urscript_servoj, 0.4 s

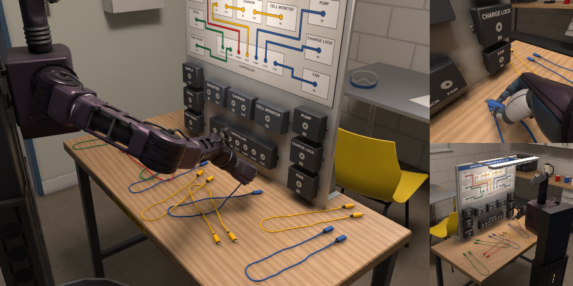R joints 67 51 -95 95 27 -47 140, 588 -191 888, 37 54 -75, 66 -73 -20, 3, tips 13 28 104, 13 50 106, 6 38 53, -9 36 47, -18 35 43. Torso joints 712. Base. Camera 70 -1192 1568, 34 83 -45, 93 -38 0
servoj([1.1768, 0.8822, -1.6656, 1.6633, 0.4698, -0.8207, 2.4368])
rq_move(245)
set_thumb([0.013, 0.028, 0.104])
set_index([0.013, 0.050, 0.106])
set_middle([0.006, 0.038, 0.053])
set_ring([-0.009, 0.036, 0.047])
set_little([-0.018, 0.035, 0.043])
set_torso([0.712])
set_base([0.000, 0.000, 0.0000])

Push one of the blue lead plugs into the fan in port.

servoj([1.1647, 0.9632, -1.6174, 1.6393, 0.6101, -0.8352, 2.4785])
rq_move(255)
set_thumb([0.014, 0.039, 0.101])
set_index([0.015, 0.038, 0.102])
set_ring([-0.009, 0.036, 0.046])
set_little([-0.018, 0.034, 0.044])
set_base([0.000, 0.000, -0.0003])
